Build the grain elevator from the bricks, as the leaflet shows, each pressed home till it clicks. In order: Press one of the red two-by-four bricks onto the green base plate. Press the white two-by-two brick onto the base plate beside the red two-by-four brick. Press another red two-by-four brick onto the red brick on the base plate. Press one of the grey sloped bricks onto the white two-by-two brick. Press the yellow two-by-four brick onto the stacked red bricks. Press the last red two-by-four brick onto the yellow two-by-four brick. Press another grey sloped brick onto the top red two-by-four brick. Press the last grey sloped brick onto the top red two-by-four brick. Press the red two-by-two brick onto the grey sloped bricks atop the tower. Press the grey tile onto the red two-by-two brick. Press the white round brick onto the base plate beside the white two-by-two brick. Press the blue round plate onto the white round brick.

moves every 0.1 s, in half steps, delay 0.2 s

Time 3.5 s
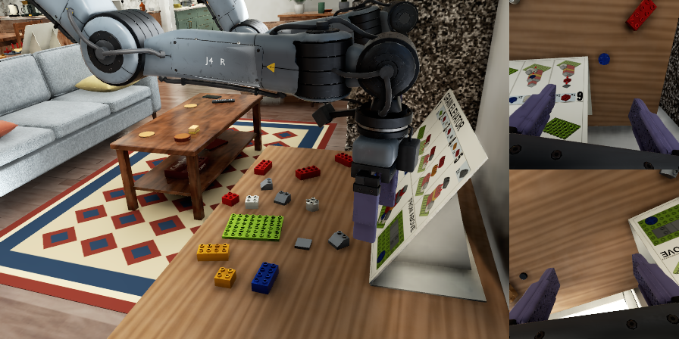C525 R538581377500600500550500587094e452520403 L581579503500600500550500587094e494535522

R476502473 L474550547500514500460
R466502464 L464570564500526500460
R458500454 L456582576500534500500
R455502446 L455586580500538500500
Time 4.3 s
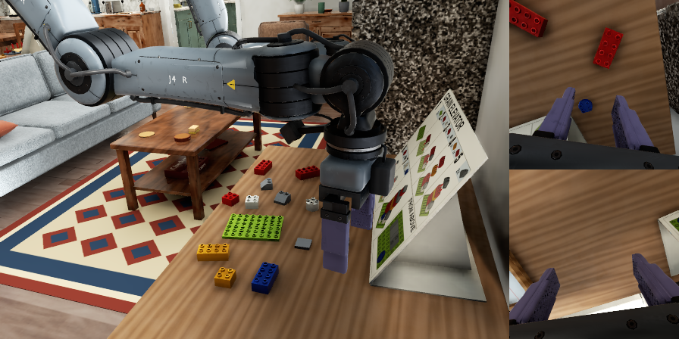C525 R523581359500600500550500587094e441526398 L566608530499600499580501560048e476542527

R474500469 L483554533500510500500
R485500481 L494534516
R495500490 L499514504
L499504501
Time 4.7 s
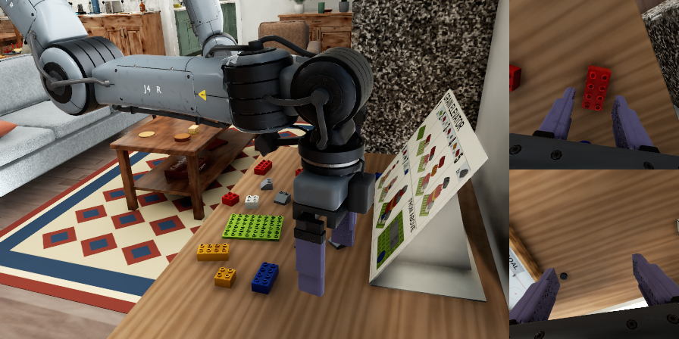C525 R517581352500600500550500587094e438528396 L561620538500600500585501552048e474542529

hold
hold
L501512499
L501524499
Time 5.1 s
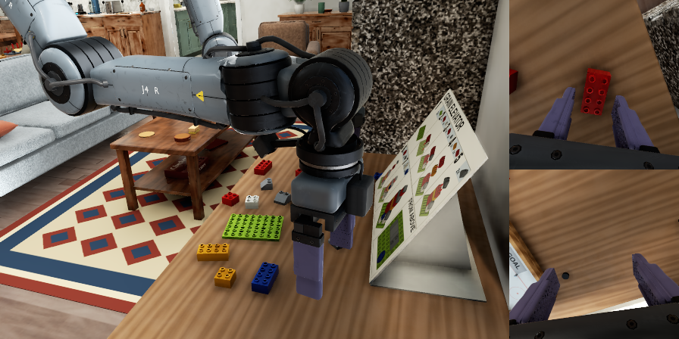C525 R517581352500600500550500587094e438528396 L561621538500600500585500552048e474542529

L501528499
L500526500
L500522500
L500514500500500500460
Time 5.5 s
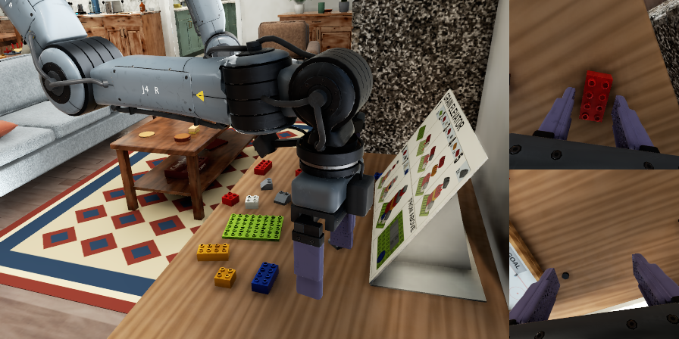C525 R517581352500600500550500587094e438528396 L561626538500600500585500552048e476542530

L501506499500500500460
L501502499500500500460
hold
hold
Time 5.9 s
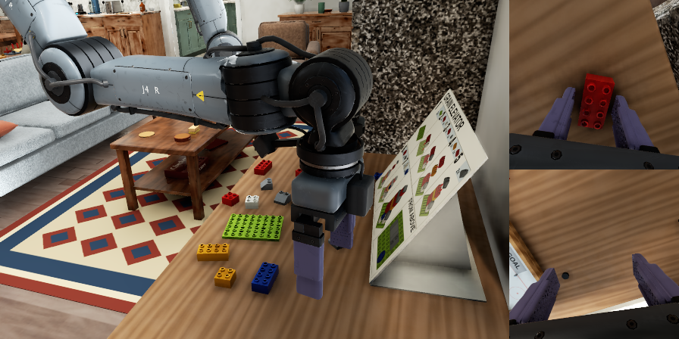C525 R517581352500600500550500587094e438528396 L562628538500600500585500552048e477541530

L499500501500500500467
L500496500
L499482499
L494468492500502500500
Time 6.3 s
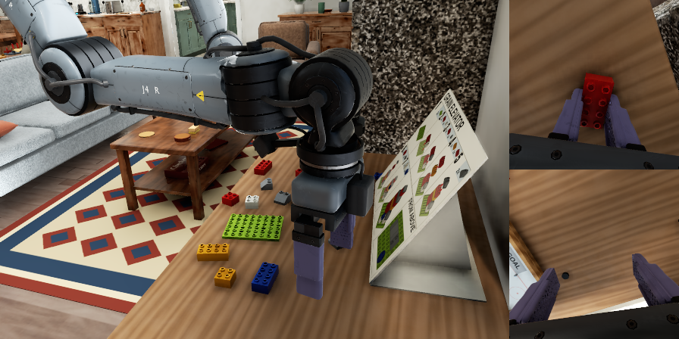C525 R517581352500600500550500587094e438528396 L561628538500600500585500552030e477541530

L473456470500506500500
L448452445500516500500
L429460423500538500500
L422472413500560500500
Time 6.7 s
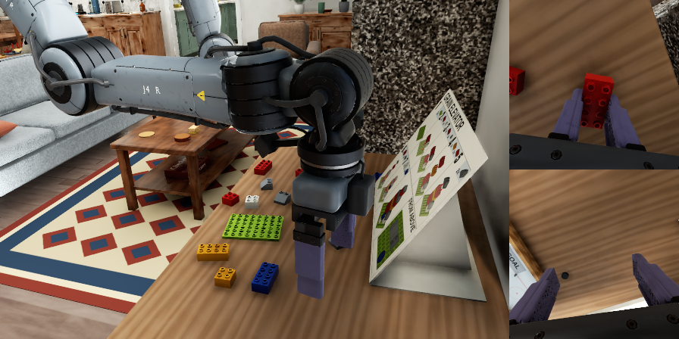C525 R517581352500600500550500587094e438528396 L556619531500600500588500547030e467543528

L420480412500574500500
L422486413499582501500
L422492413499584501500
L423494412499584501500
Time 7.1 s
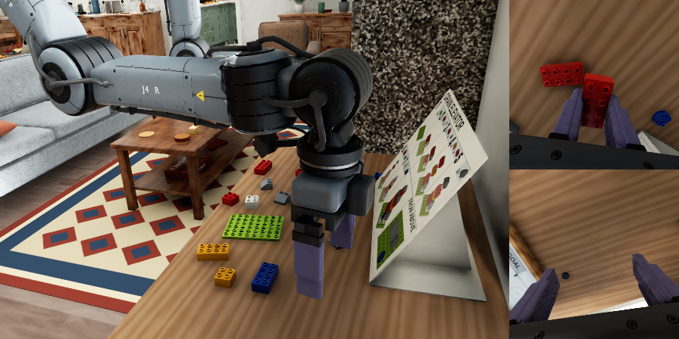C525 R517581352500600500550500587094e438528396 L539614513500600500600500497030e451544530

L423496415499584501500
L423498415500584500500
L423500415500584500500
L422502413499584501500
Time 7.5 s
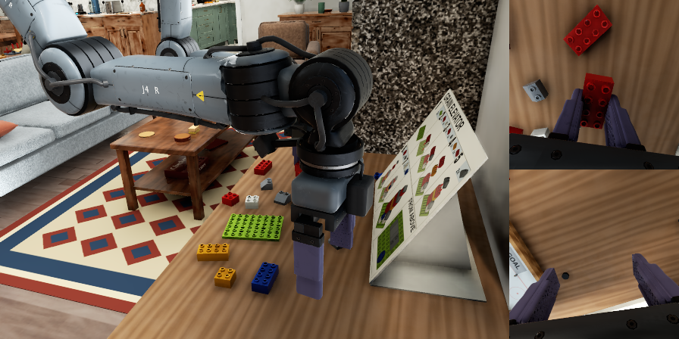C525 R517581352500600500550500587094e438528396 L522613494501600501579500438030e445543536

L423504412499584501500
L423508412499584501500
L422512413499582501500
L420520412499576501500e543504491
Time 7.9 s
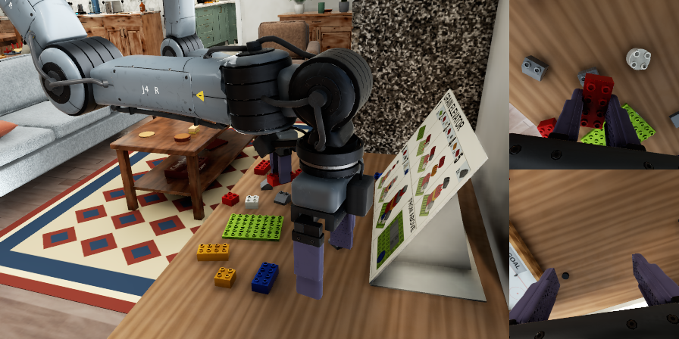C525 R517581352500600500550500587094e438528396 L505613475500600500527500404030e449542541

L429532420499556501500e547504483
L441540437500532500500e546502479
L467540465500514500500e535500485
L487534488
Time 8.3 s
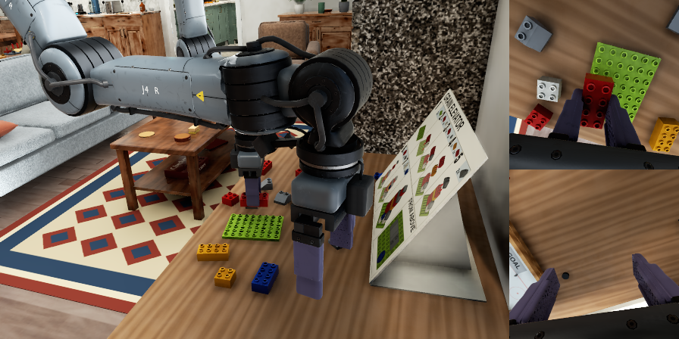C525 R517581351500600500550500587094e438528396 L490619458500600500485500401030e460543538

L499520499
hold
hold
hold
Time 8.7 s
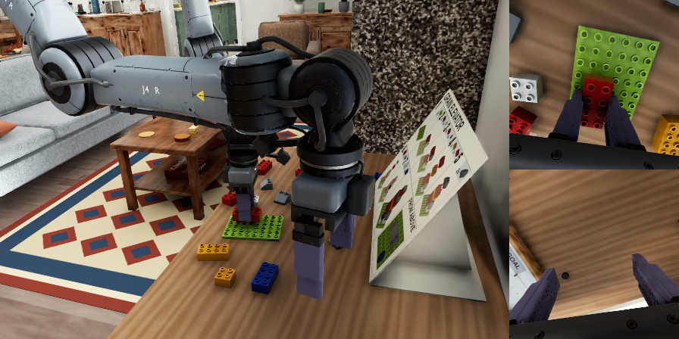C525 R517581352500600500550500587094e438528396 L488624457500600500483500401030e463543537

L501502501
L501506501
L501506501
L500504500
L500506500
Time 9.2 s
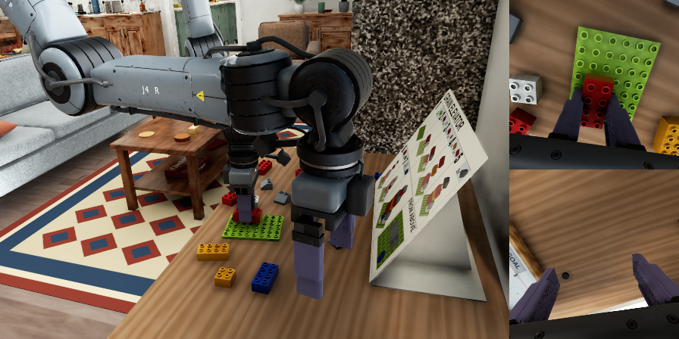C525 R517581352500600500550500587094e438528396 L489625457500600500483500401030e463543537

L500510500
L500510503
L499512504
L499518504
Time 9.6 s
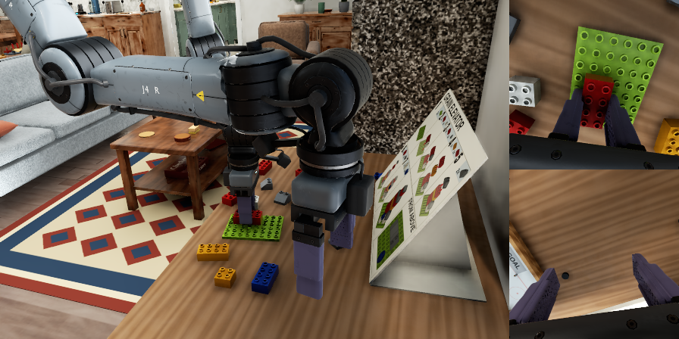C525 R517581352500600500550500587094e438528396 L489626457500600500483500401030e464543537

L497520506
L497518506
hold
hold
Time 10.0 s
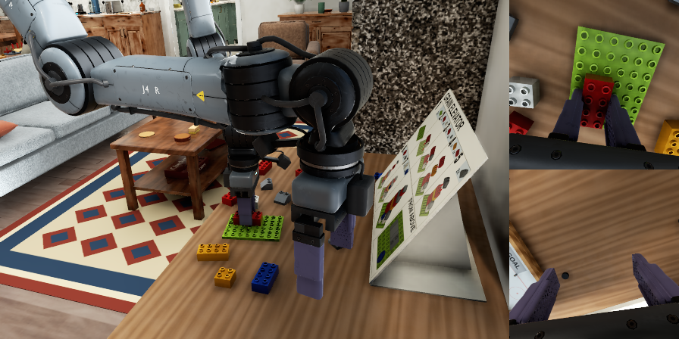C525 R517581352500600500550500587094e438528396 L489627457500600500483500401030e464543537

L499508504
L499500501500500500510
L500500500500500500509
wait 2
L500496500500500500508
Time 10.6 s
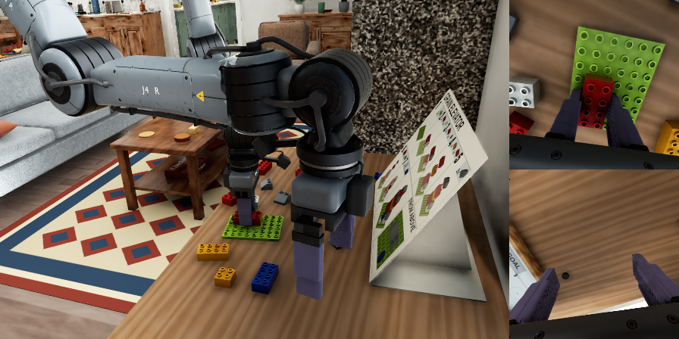C525 R517581352500600500550500587094e438528396 L489627457500600500483500401040e464543537

L499480501
L499462507
L503454535500498500500
L508458566500496500500
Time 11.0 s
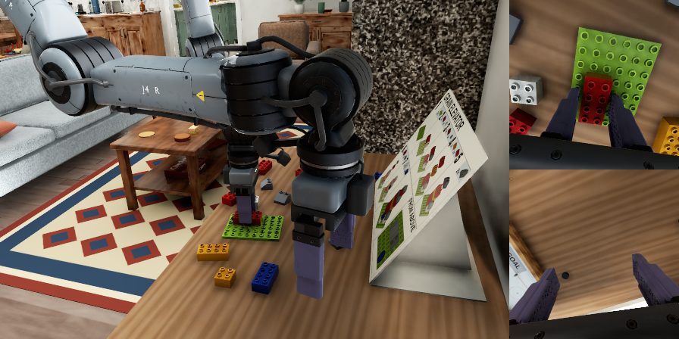C525 R517581352500600500550500587094e438528396 L489622457500600500483500401042e462543538

L510478590501494501500
L512500594501492501500
R500500500 L509516565
L504524531
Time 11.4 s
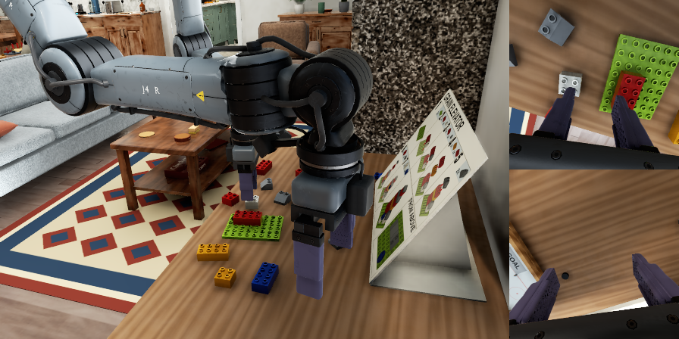C525 R517581352500600500550500587094e438528396 L491617474499600500488500401048e452541549

L502518507
hold
L497500500
hold
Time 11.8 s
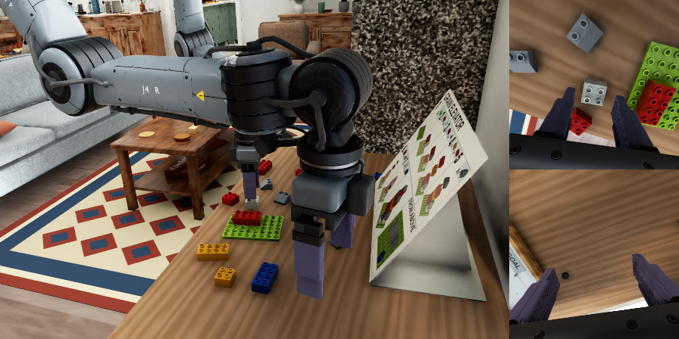C525 R517581352500600500550500587094e438528396 L491621478500600500488500401048e454540553

L500502500
L500512500
L499522499
L500528500
